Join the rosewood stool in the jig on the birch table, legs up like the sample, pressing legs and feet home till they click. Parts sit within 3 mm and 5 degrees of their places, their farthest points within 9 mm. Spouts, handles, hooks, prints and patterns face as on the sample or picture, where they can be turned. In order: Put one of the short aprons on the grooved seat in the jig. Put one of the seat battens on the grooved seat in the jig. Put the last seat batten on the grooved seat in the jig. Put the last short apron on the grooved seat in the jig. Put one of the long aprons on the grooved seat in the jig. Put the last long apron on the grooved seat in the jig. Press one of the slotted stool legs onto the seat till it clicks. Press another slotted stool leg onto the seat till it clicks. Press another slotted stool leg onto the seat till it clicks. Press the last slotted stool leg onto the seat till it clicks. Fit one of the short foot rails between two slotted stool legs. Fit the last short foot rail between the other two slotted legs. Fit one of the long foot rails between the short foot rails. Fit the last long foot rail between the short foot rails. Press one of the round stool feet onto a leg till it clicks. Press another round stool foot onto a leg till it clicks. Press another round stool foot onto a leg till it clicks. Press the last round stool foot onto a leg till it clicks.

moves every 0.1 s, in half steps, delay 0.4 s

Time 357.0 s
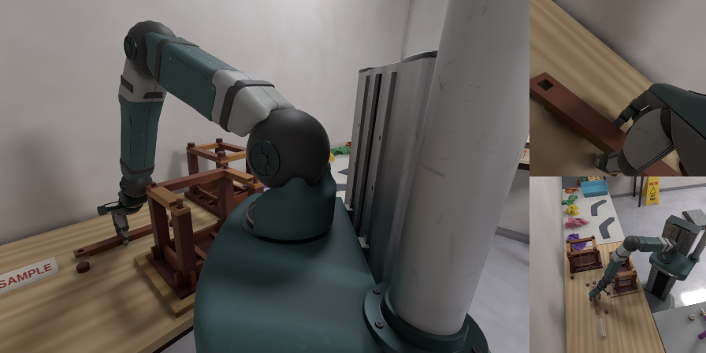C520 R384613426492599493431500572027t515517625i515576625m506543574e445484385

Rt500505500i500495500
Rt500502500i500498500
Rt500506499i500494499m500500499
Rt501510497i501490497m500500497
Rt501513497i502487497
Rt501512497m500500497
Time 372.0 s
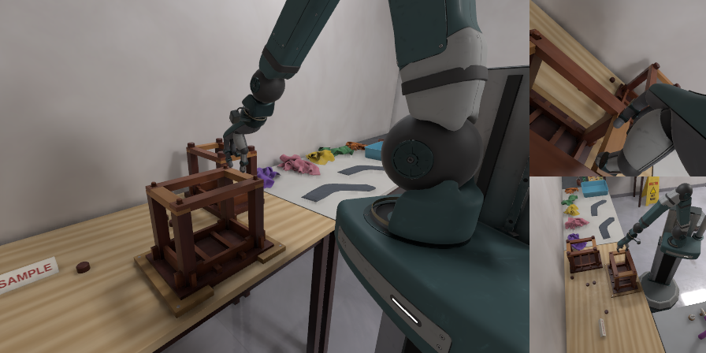C520 R478551418500600500436500577026t515519624i516575625m507544574e540438349

B526500500
hold
hold
hold
hold
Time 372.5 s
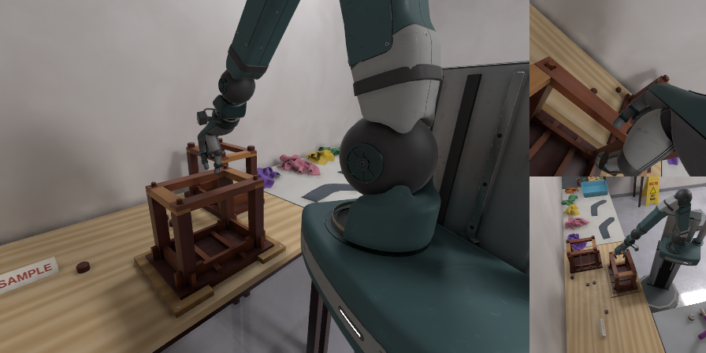C520 R460551414500600500436500577026t515519624i516575625m507544574e523438345

hold
hold
hold
R491498506
R481496516
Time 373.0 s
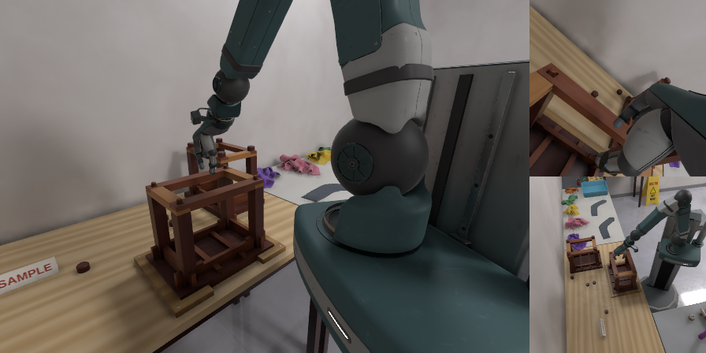C520 R458551414500600500436500577026t515519624i515575625m507544574e520438344

R463492534500498500500
R448488548
R431486561500496500500
R421486569
R419496573
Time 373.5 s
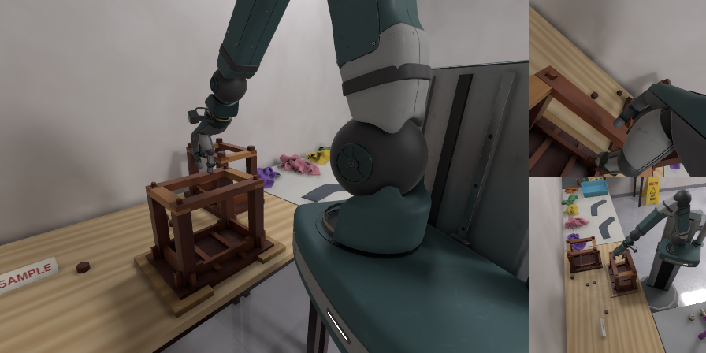C520 R456551415500600500436500577026t515519624i516575625m507544574e519439346

R419512573502498501500
R425538567502496501500
R431560561
R441578551
R449588546
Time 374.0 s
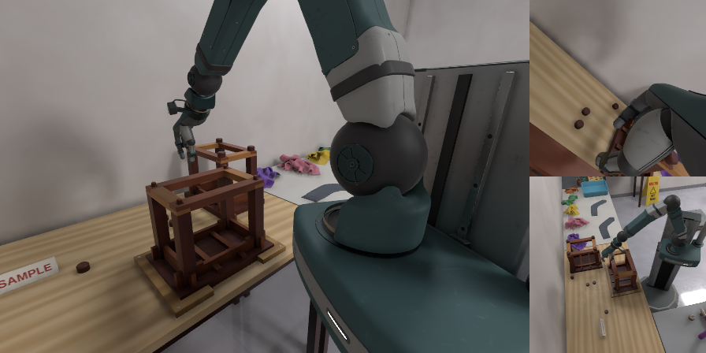C520 R439548431500600499434501575026t515519624i515575625m507544574e508444358

R454594542
R455596540502498501500
R455596540
R456596539
R457596540
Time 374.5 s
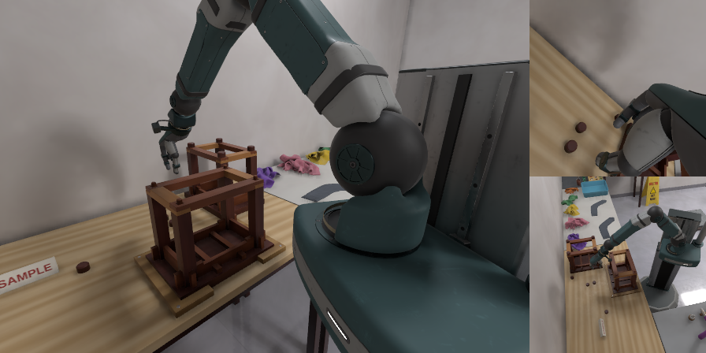C520 R422563446500600499433501574026t515519624i515575625m507544574e493460374

R458596538
R464588532
R474578524502498501500
R485556514
R494536506
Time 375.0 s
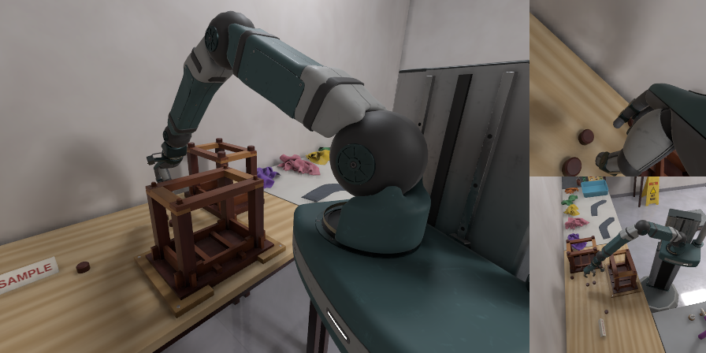C520 R410588457500600499432501574026t515519624i515575625m507544574e481483386

R497516501
R500506500
hold
hold
R501506498
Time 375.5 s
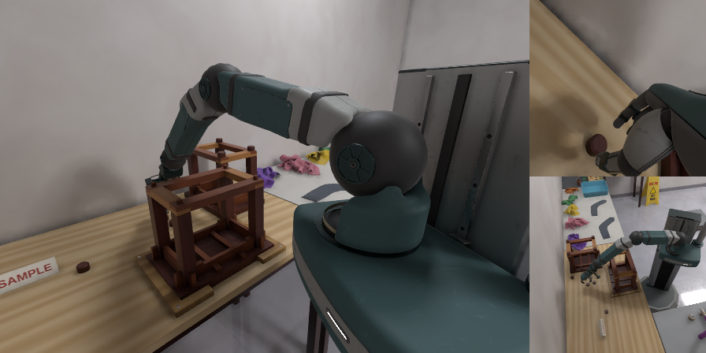C520 R404605462501600500432501573026t515519624i515575625m507544574e476502391

R501512498
R500524500
R500530500
R500528500
R500520500
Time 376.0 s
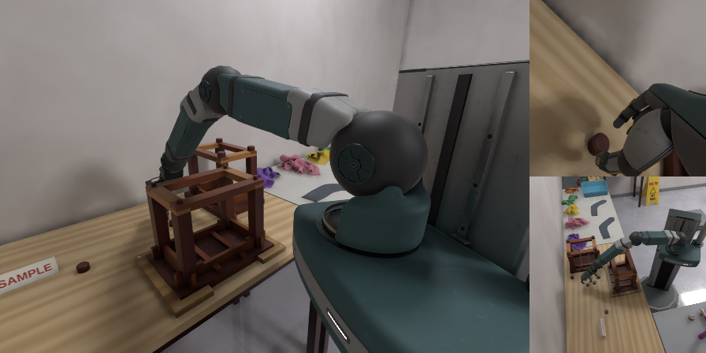C520 R404606462500600500432500573026t515519624i515575625m507544574e476502391

R500510500
hold
hold
Rt500505500i499495500
hold
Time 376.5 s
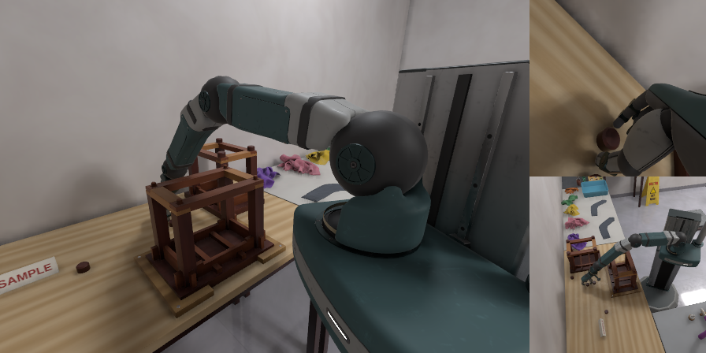C520 R404612462500600500432500573026t515519624i515575625m507544574e475507392

Rt500505500i500495500
Rt500504500i500495500
Rt500503500i500495500
Rt500503500
Rt500502500
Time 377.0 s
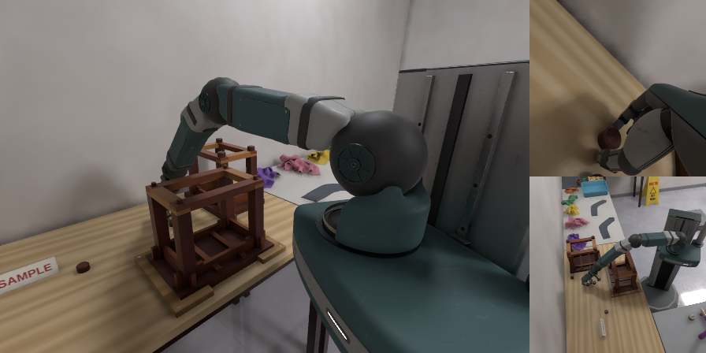C520 R404613462500600500432500573020t515523624i515571625m507544574e475508392

Rt500507498i501493498m500500498
Rt501511497i502488496m500500497
Rt501512497m500500497
Rt501512497i502488497m500500497
Rm500500497
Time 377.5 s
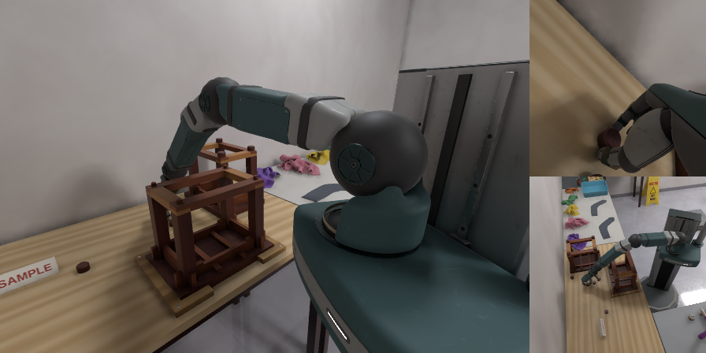C520 R404613462500600500432500573015t515525624i515567626m507544574e475508392

Rm500500497
Rm500500497
hold
R500496500m500500497
R500480500
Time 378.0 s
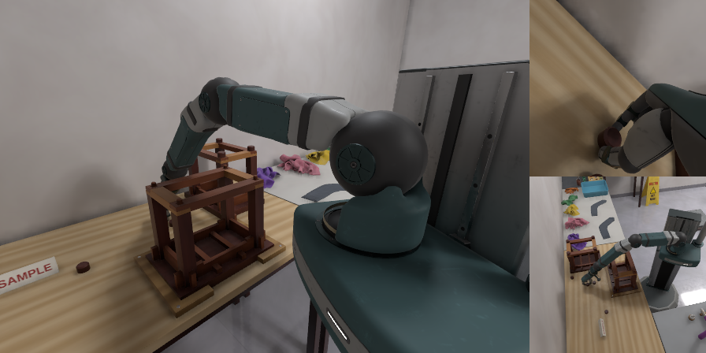C520 R404613462500600500432500573013t515527624i516565625m507544569e475508392

R500462500m500500497
R500450500
R501454498
R500470500m500501499
hold
hold
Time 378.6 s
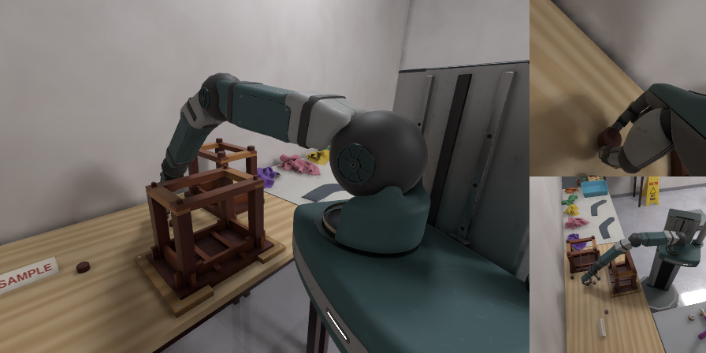C520 R404609462500600500432500573013t515527624i516565625m507544565e475505391

hold
R500492496
R503480490
R507460481
R510442471500498500500
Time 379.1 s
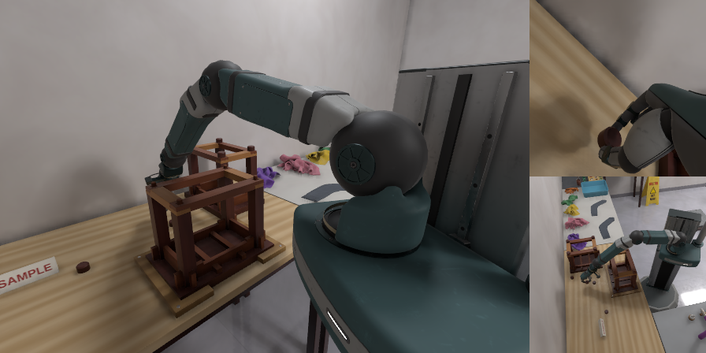C520 R404603462500600500432500573013t515527624i516565625m507545563e476500390

R514422462
R518410455500496500500
R517404452500496500500
R517402452500496500500
R517402452498496499500
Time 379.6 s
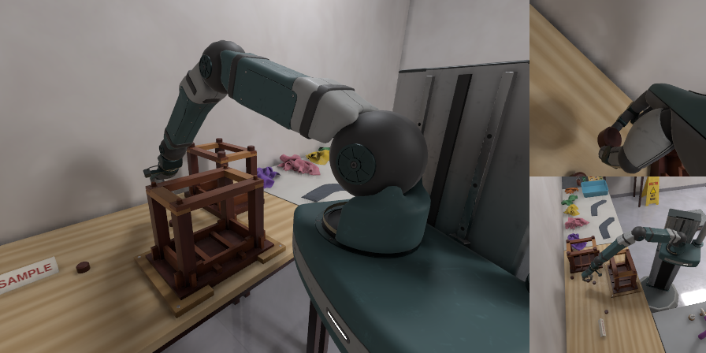C520 R406594457500600500431500572013t515527624i516565625m507545563e477491388

R518402450498496499500
R518402450498496499500
R519404449500494500500
R523412439500494500500
R526424427498494499500
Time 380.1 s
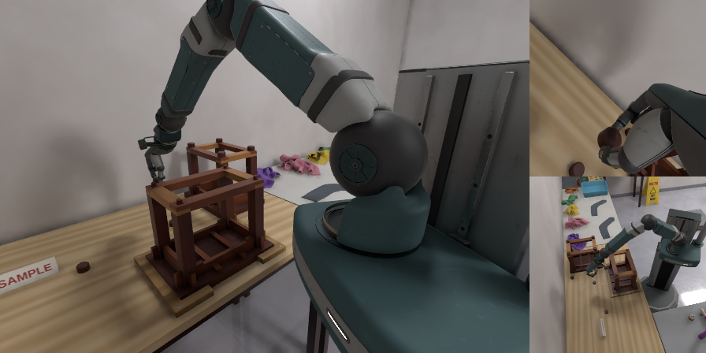C520 R410569445499600501429499570013t515527624i516565625m507545563e485469377

R529446413498492499500
R534472404498490499500
R535498400500488500500
R534514401498488499500
R529522413498490499500
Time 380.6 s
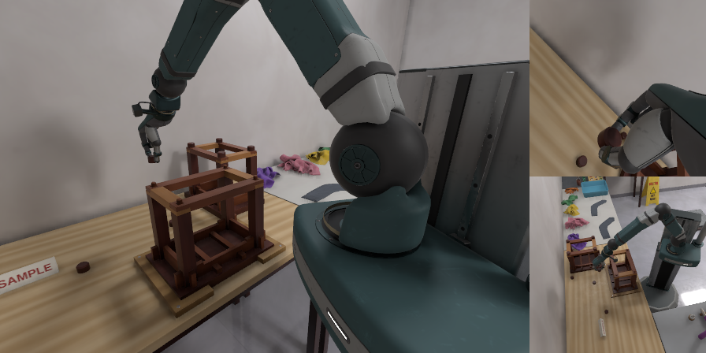C520 R416547429499600501425498567013t515527624i516565625m507545563e496452363

R523524430498492499500
R514524457498494499500
R506522478
R501514491t502512498
hold
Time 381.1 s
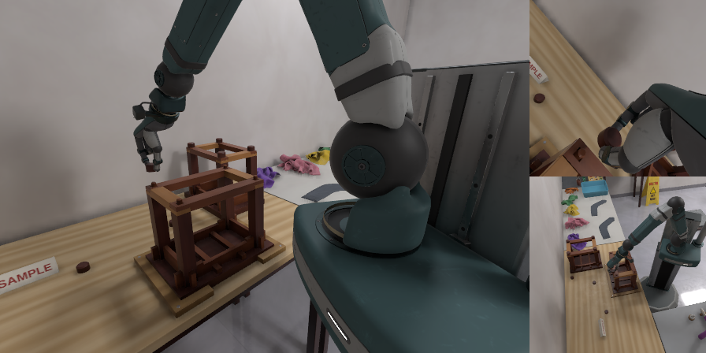C520 R425548406499600502420498559013t515527624i516565625m507545563e507442350

hold
hold
R499502502
R499504502
R499506502t501510497i501490497
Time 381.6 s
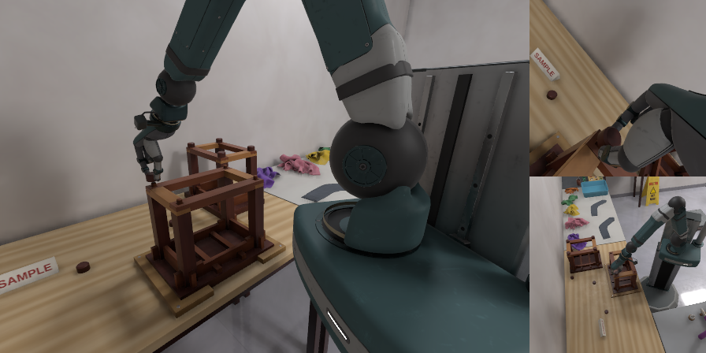C520 R427551401499600501418499558013t516527624i516566625m507545563e507442348

R500508500
R500510500t500509498i501491498
R500512500t500511497i501489497
R502510501
R502510501t501512497i502488497
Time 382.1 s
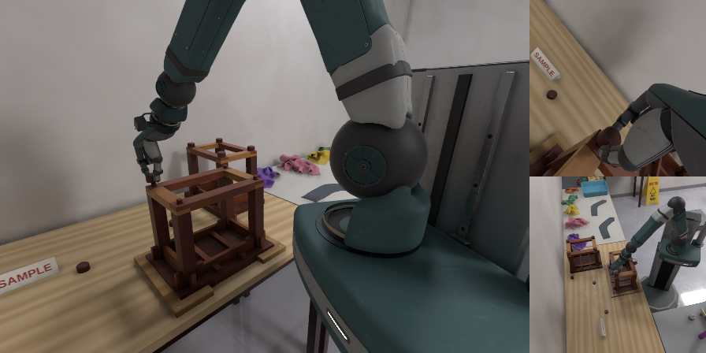C520 R427552402500600501418499558013t516527624i515566625m507545563e507442349

R500510500
R501510498
R501508498
R500508500
hold
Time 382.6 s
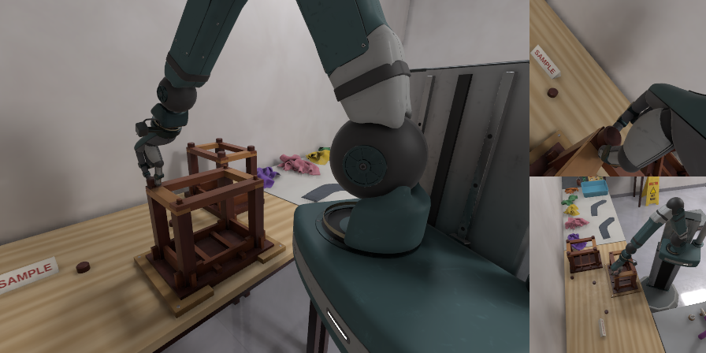C520 R427555402500600501419499558013t516527624i515565625m507545563e505443350

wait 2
R500502500
R500498500
R498494499
R498492499
hold
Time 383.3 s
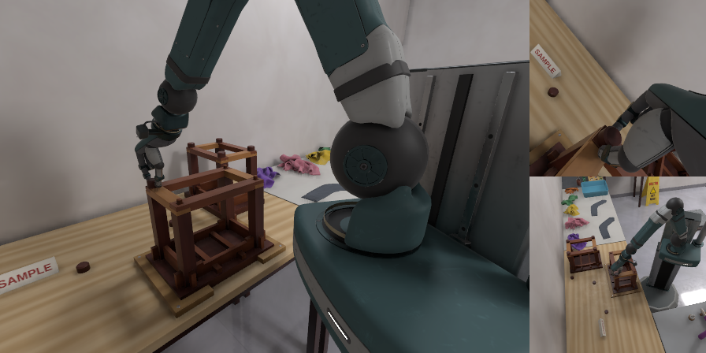C520 R427556402499600501419499558013t516527624i515565625m507545563e505443350

Rt500511497i502489497
hold
Rt499510498i501491498
Rt500507498i501493498
Rt500503500i500498500
Rt500499500i500501500
R500494500t500498500i500503500
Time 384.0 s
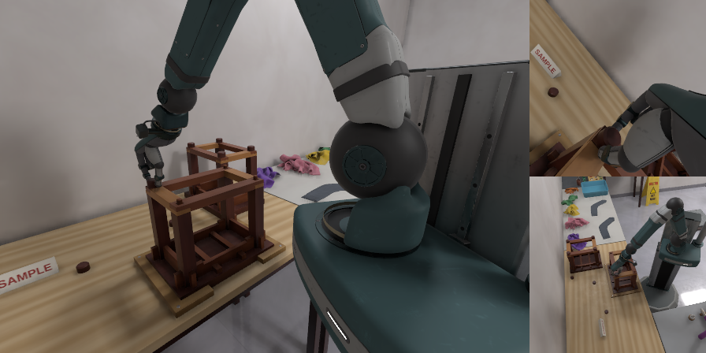C520 R427556402500600501419499558013t516527624i515565625m507545563e505443350

Rt500496500i500505500
Rt500495500i500507500m500499505
Ri500505500m500499506
Rt500498500m499500506
Rm499500506
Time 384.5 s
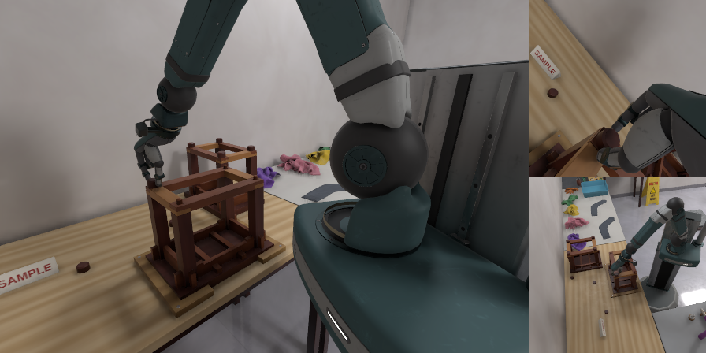C520 R427555402499600501418499558018t515524625i515567625m507545563e505443350

R500500500t500501500m500499505
R500496500m500500502
R500478500m500500502
R500456500t500499500i500501500
R500444500
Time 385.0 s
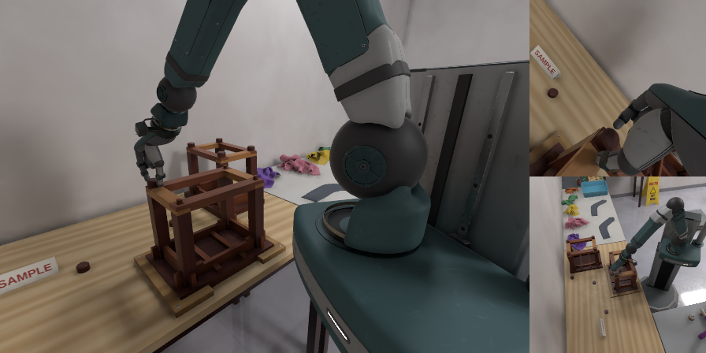C520 R427555402500600501418499558024t515520625i515573625m506544571e505443350

R500448500i500501500m500500501
R500468500
hold
R500498500
hold
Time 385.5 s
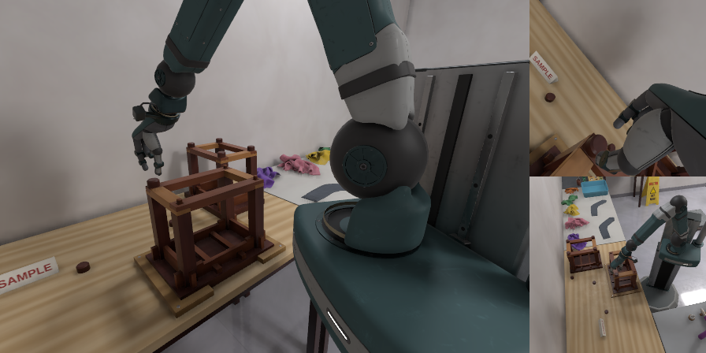C520 R427546402499600501418499558024t515520625i515574625m506544574e509441347

R500500500
R495508497500498500500
R487516490500496500500
R475530480500492500500
R462544470500490500500
R449560460500486500500
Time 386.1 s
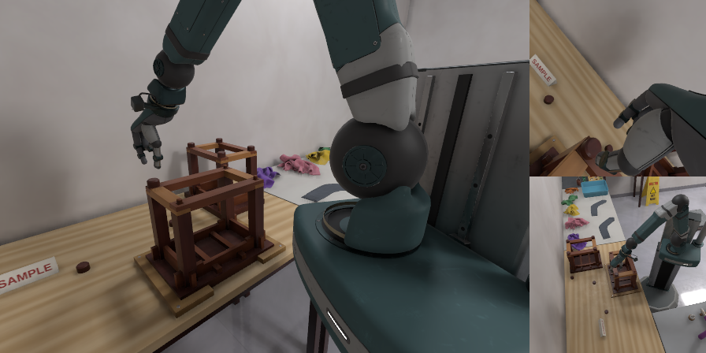C520 R427543402500600501418499558025t515519625i515575625m506544574e511440345

R442568453500486500500
R438574451500486500500
R436574455500486500500
R434576462500488500500
R429576474499490502500
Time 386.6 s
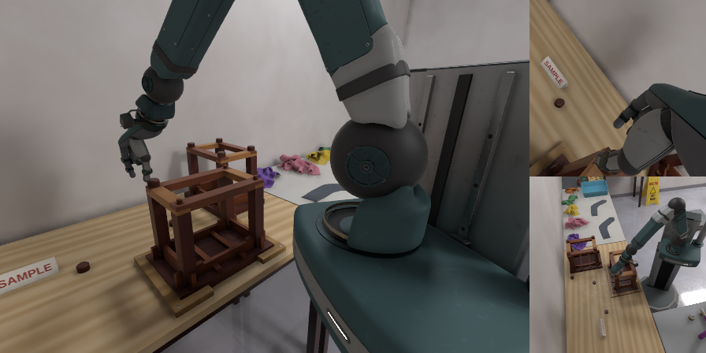C520 R419552396500600501414499552025t515519625i515575625m506544574e503443348

R427578489499494502500
R426576500499496502500
R427574512
R427574521502498501500
R427574524
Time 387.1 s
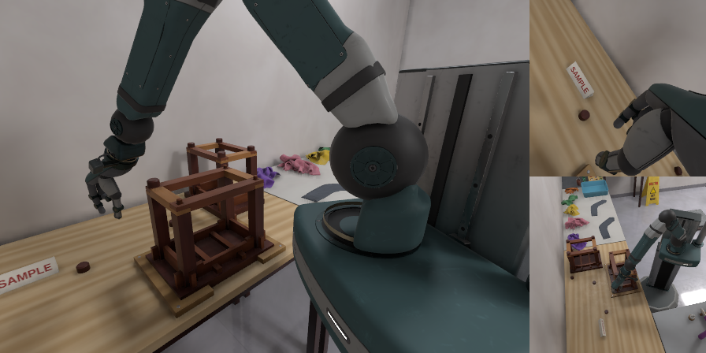C520 R403572387500600501409500541025t515519625i515575625m506544574e485454352

R432574524
R443568521
R456560518
R475546511
R491530504
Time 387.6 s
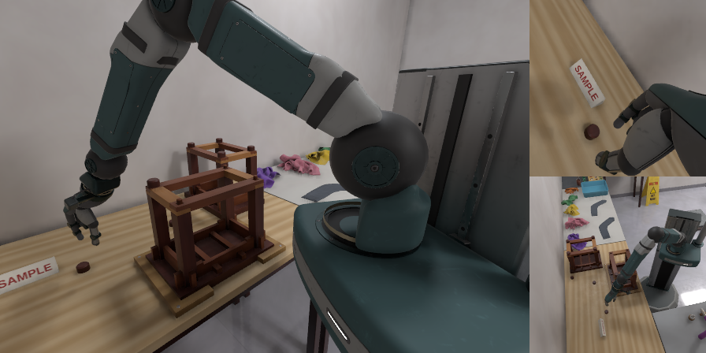C520 R384591390501600500408500539025t515519625i515575625m506544574e467474358

R499512502
R502504501500500500500
hold
hold
R500506500
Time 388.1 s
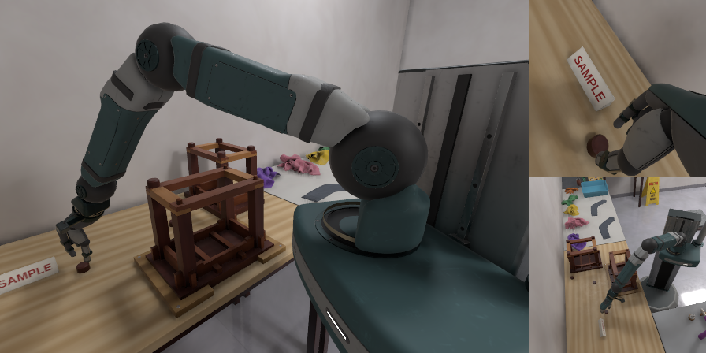C520 R374605393500600500408500539025t515519625i515575625m506544574e459490361

R500514500
R500524500
R500530500
R500528500
R500518500
